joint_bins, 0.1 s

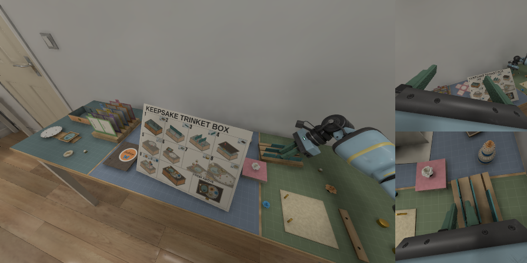R joints 81 43 -48 53 -87 84 -81, 610 -369 56, 9 54 -84, 99 -16 0, 20. L joints 49 63 55 123 -77 85 -16, 338 433 551, 87 -48 -7, -47 -79 -39, 110. Torso joints 434. Base. Head 2 41. Camera 183 3 550, 75 3 -66, 4 -100 0

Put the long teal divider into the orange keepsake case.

128 127 128 126 128 127 127 46 128 128 128 128 128 128 128 255 128 128 128 128 128 128
